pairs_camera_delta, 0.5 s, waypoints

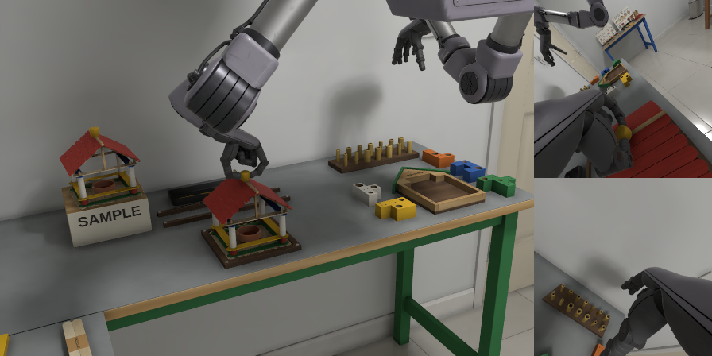R 408 -329 1606, 5 93 37, -39 -33 86, 96, tips 15 -12 123, 26 105 124, 5 106 125, -16 106 122, -40 102 103. L -47 1 1264, 6 93 37, -91 20 -37, 8, tips 15 -29 108, 22 -59 110, 5 -45 63, -12 -42 56, -28 -40 51. Base. Camera 628, -5 -93 -37

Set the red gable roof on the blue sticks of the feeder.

R: position x=+0 y=+0 z=+0 | L: position x=+0 y=+0 z=+0 rotation rx=-0.2 ry=+0.2 rz=+0.8 grip=+1 thumb thumb_x=+0 thumb_y=+2 thumb_z=+0 index index_x=+0 index_y=-1 index_z=+0 middle middle_x=+0 middle_y=+0 middle_z=+0 ring ring_x=+0 ring_y=+0 ring_z=+0 little little_x=+0 little_y=+0 little_z=+0 | base forward=+0 left=+0 turn_left=+0.0
